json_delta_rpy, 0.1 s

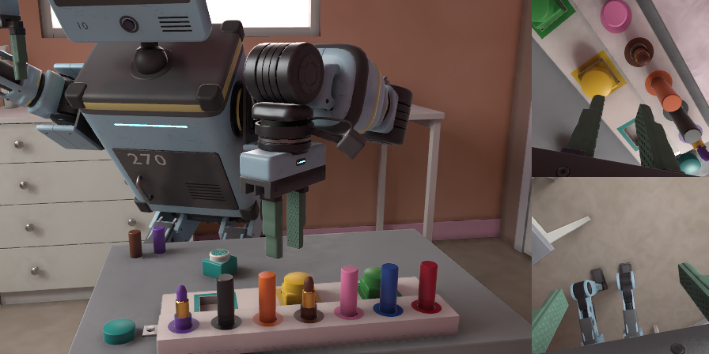R 455 -166 302, 0 0 -100, 0 -100 0, 110. L 624 387 105, 0 1 -100, 90 -43 0, 32. Base. Camera 1221 516 346, -94 -24 -25, -25 97 -1

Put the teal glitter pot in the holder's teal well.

{"left": {"position": {"x": -14.5, "y": -16.5, "z": -2.5}, "rotation": {"roll": 0.0, "pitch": 0.1, "yaw": 0.5}, "grip": 0.47}}
